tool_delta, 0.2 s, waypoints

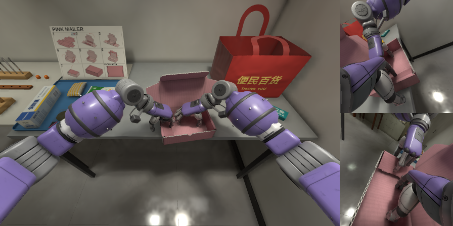R 84 489 368, -1 100 1, -99 -1 15, 73, tips 15 2 124, 21 89 125, 4 90 125, -12 90 121. L -32 460 326, -7 100 -2, -95 -7 -30, 39, tips 15 -9 124, 15 -84 126, 6 -43 74, -10 -40 66. Base. Head 0 49. Camera 1265, 0 75 66, 100 0 0

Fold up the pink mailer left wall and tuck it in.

R501496512501501501503t500499500i500500500m498503501r500500500 L498499505492501500499t500500500i499501500m500500500r500500498 B501500500 E498501
